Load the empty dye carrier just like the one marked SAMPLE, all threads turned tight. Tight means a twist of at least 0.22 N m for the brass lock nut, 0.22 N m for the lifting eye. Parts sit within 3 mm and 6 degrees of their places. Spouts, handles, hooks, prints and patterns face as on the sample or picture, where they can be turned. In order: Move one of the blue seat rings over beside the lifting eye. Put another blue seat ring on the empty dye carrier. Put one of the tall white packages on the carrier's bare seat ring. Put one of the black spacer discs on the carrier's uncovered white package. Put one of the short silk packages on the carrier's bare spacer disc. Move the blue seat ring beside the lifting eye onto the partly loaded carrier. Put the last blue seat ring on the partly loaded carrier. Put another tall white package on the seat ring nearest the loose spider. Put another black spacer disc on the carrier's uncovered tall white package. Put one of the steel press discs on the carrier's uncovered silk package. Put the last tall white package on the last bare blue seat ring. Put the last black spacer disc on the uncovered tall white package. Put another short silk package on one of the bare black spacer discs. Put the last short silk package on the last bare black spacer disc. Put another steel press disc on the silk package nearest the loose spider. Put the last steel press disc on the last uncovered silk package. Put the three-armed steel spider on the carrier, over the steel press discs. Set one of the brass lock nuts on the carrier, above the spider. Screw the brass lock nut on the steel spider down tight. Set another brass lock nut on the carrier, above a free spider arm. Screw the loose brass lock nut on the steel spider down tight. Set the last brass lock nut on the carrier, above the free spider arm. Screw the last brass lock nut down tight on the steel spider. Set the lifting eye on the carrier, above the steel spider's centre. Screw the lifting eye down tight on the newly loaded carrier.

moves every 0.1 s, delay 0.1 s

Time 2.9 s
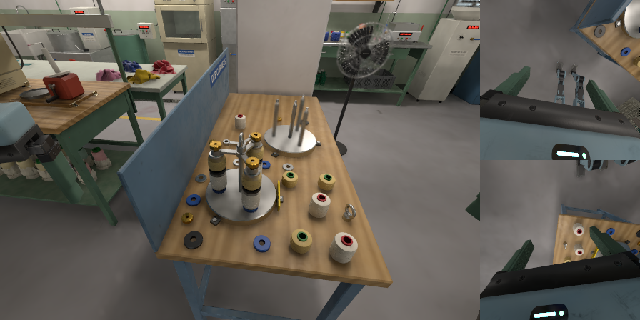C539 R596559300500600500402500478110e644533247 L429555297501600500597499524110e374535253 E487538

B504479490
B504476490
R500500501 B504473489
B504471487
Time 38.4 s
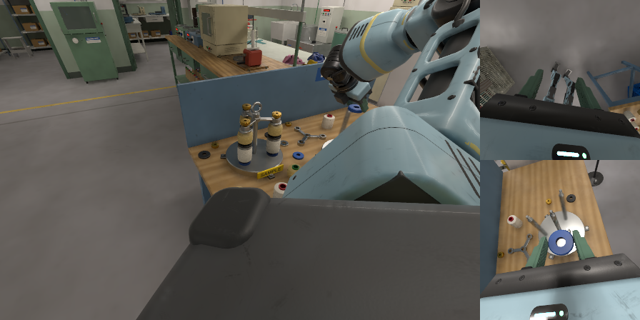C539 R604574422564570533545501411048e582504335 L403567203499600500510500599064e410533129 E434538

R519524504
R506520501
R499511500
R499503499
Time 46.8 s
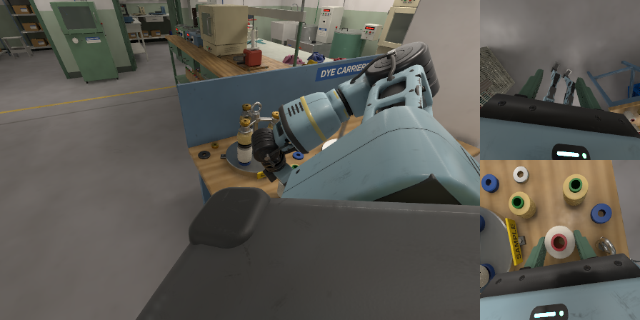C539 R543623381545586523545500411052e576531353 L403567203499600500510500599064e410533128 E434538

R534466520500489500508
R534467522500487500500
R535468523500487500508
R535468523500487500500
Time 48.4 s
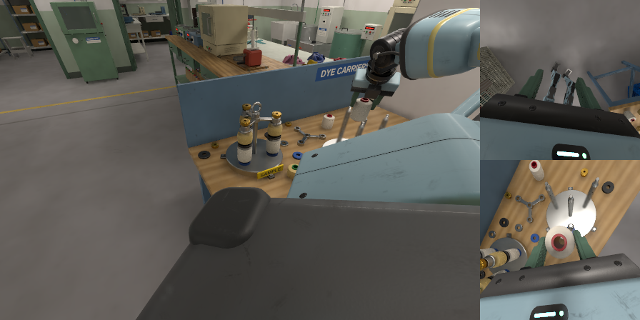C539 R606570420517587546593500464051e602514319 L403567203499600500510500599064e410533129 E434538

R521503513500497499500
R511511507
R504514502
R500510500
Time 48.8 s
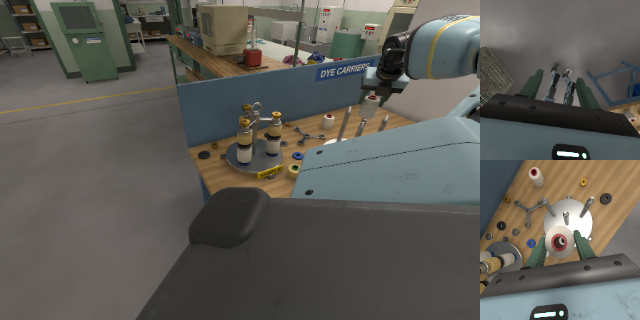C539 R612574424517587547594500467051e602518322 L403567203499600500510500599064e410533128 E434538

R499504500
hold
hold
hold
R500506499500500501509
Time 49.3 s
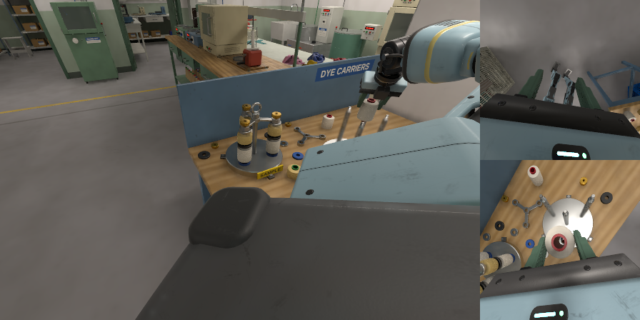C539 R612575424517587547594500467051e602518322 L403567203499600500510500599064e410533129 E434538

R500513499
R500515499
R500514500
R500513500500500500509
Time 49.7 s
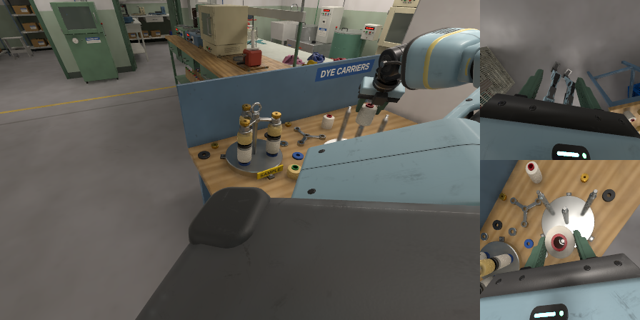C539 R612580424516587547594500467051e602520322 L403567203499600500510500599064e410533129 E434538

R500513500
R500514499500500500509
R499518500
R499526500500500500509e502512503
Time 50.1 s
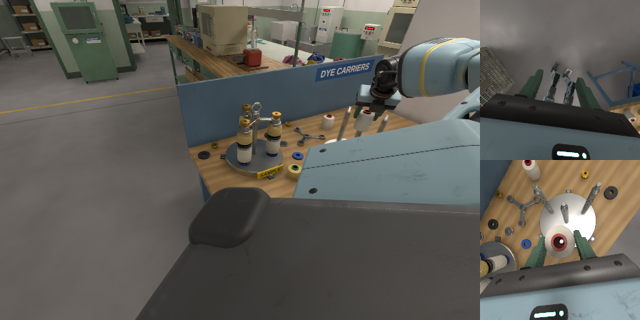C539 R612586424516587547594500467051e603521323 L403567203499600500510500599064e410533129 E434538

R500534500
R499539500
R500539501
R499540501
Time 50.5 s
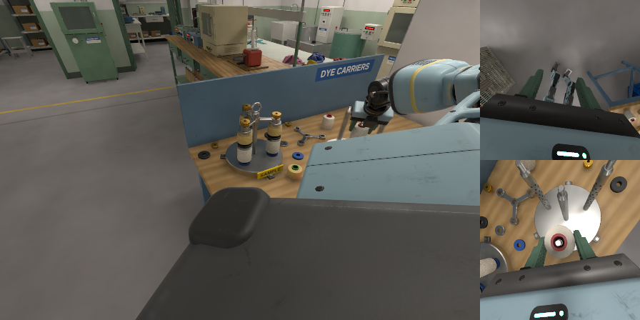C539 R612601424517587547594500467051e603527325 L403567203499600500510500599064e410533129 E434538

R499539500e499518508
R499535500e498516507
R499530500e497514507
R499521500500500501509e498510505
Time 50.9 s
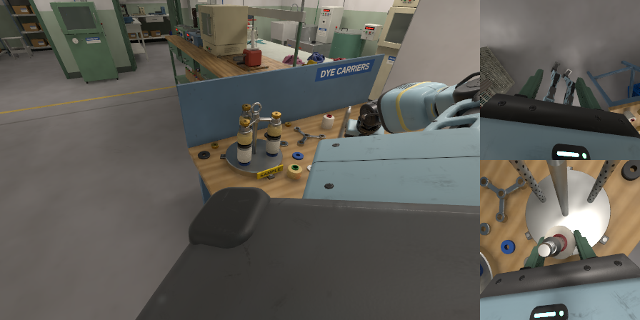C539 R613618424517587547594500467051e602535330 L403567203499600500510500599064e410533129 E434538

R499512500
R499505500
hold
hold
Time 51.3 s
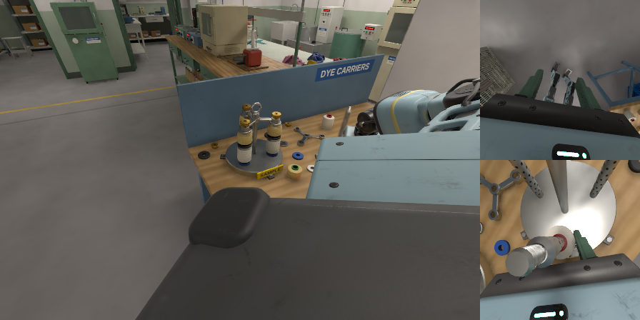C539 R612622424516587547594500467051e601536331 L403567203499600500510500599064e410533129 E434538

hold
hold
R499500501500500500519
hold
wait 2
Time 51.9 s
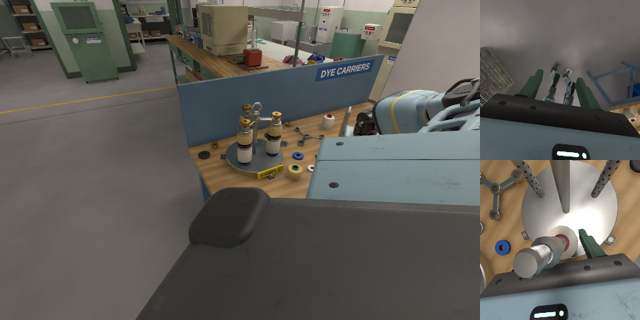C539 R612622424516587547594500467070e601537331 L403567203499600500510500599064e410533129 E434538

hold
hold
hold
R498493493
R495485485
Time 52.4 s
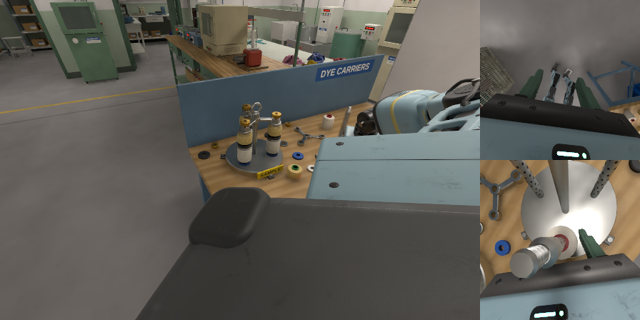C539 R612622424516587547594500467070e601537331 L403567203499600500510500599064e410533129 E434538

R491475476
R487467471500499500508
R482463469e507466468
R477462470501499500500e505468468
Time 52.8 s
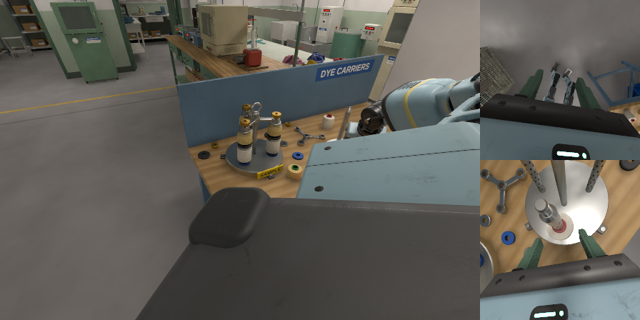C539 R609612415516587547594500467070e604525323 L403567203499600500510500599064e410533129 E434538

R471462474501499500500e501470473
R466463479501499500500
R461466486502498499500
R457469492502497499500
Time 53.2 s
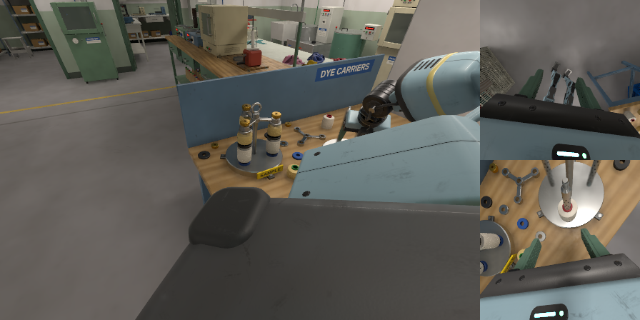C539 R597595404516586549595500468078e604512311 L403567203499600500510500599064e410533129 E434538

R453472497502497500500
R451475502502498500500
R450479506502498499500
R450481509502497499500
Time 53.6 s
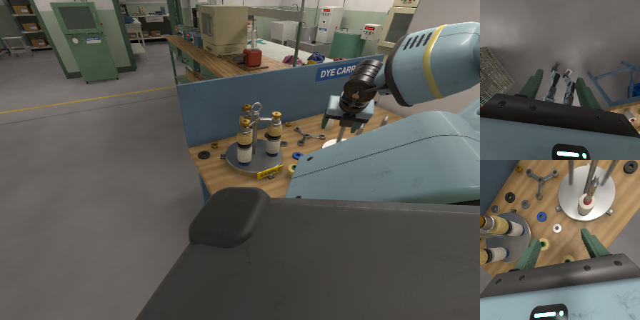C539 R577583402515584553596500472078e600504311 L403567203499600500510500599064e410533129 E434538

R449483511502497500500e486499523
R449486513502498500500e485502527
R449488515502498500500
R449489517503497500500
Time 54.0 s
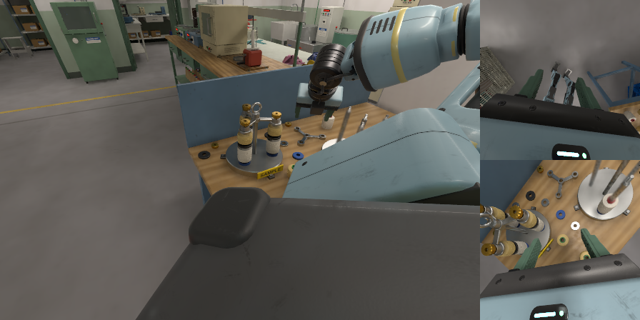C539 R555575407514582556597500475078e593503321 L403567203499600500510500599064e410533129 E434538

R449492518503497500500
R449494519503498499500
R449496519503498499500
R449498520503497500500
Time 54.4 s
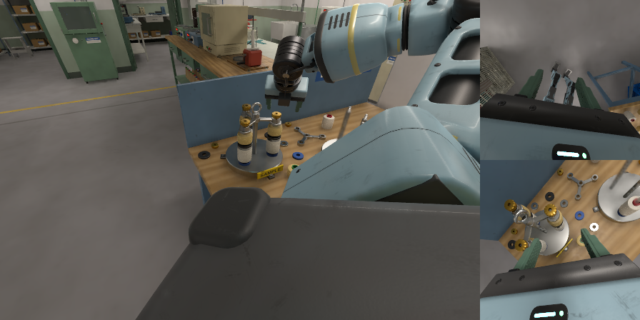C539 R533571414513580559598500479078e583505336 L403567203499600500510500599064e410533129 E434538

R448500521503497500500
R450502521503498500500
R458504518502498500500
R466505515502498500500
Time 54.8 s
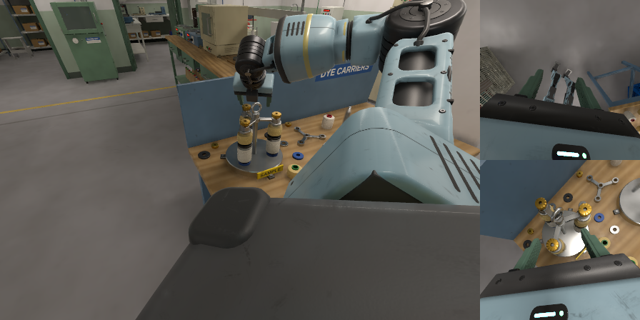C539 R511571423511577562598500482078e570516351 L403567203499600500510500599064e410533129 E434538

R470504514502498500500
R472506513502498500500e476514513
R474507513502499500500e473495507
R474508512502499500500e469482503
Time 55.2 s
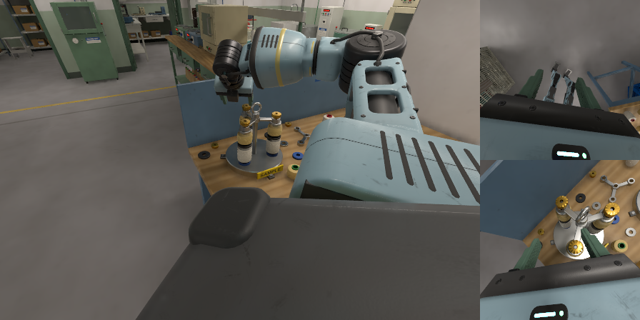C539 R497574429510576564599500484078e560525359 L403567203499600500510500599064e410533129 E434538

R473509511502498500500e464477501
R468516514502498500500e453478500
R462523518502498500500e445489501
R460531518502497500500
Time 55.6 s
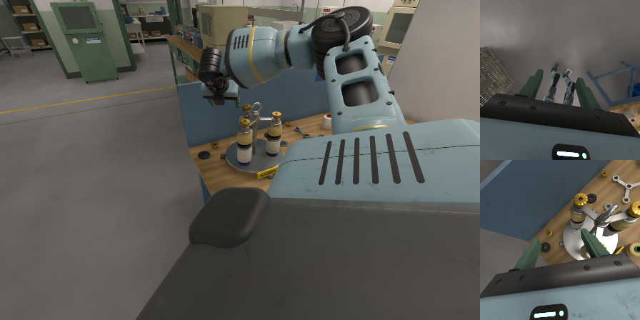C539 R485578435509574567599500486078e543517360 L403567203499600500510500599064e410533129 E434538

R463536517503497500500
R469541515503498500500
R474545513503498500500
R479549511502498500500
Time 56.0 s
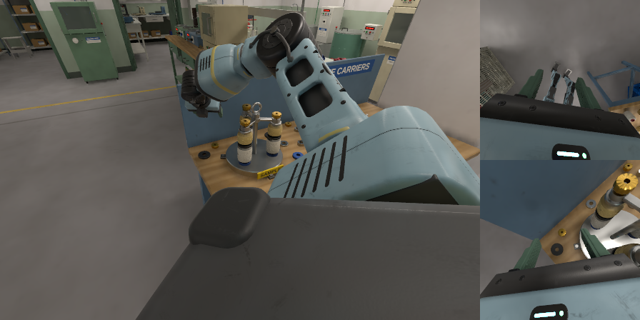C539 R467596443507571570599500490078e516525361 L403567203499600500510500599064e410533129 E434538

R484550509502498500500
R491550506502498500500
R496547504
R498538502
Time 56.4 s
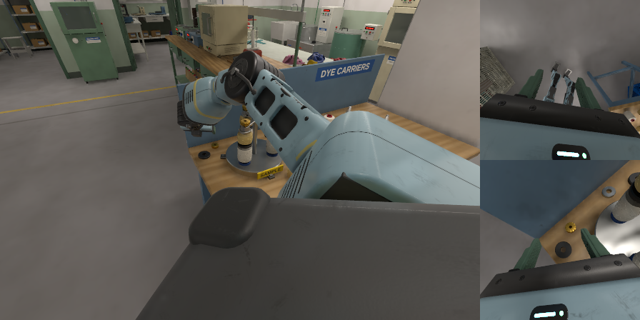C539 R461615446506570571600500492078e506537360 L403567203499600500510500599064e410533129 E434538

R499527501
R500514500
hold
hold
